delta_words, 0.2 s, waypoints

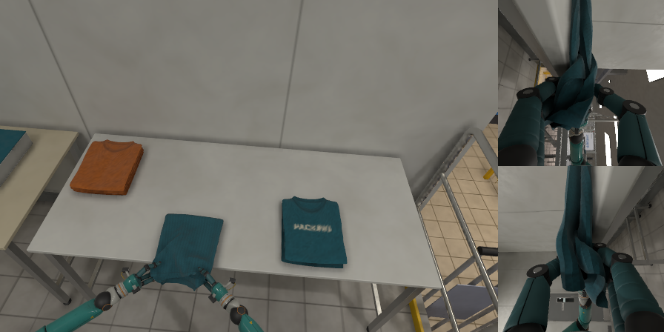R -151 1315 576, -69 -2 72, 0 100 3, 3, tips 0 -12 146, 12 8 147, -12 8 148. L -333 1314 594, 79 -3 61, -2 -100 -3, 28, tips 0 23 145, 12 -22 147, -12 -22 147. Base. Camera 1332, 3 74 67, 100 -4 0

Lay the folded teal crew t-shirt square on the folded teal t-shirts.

R right 0 close 3t500532480i500476487m500474485 L right 4 near 1 tipaway 0 close 8t500495500i500506500m500505500
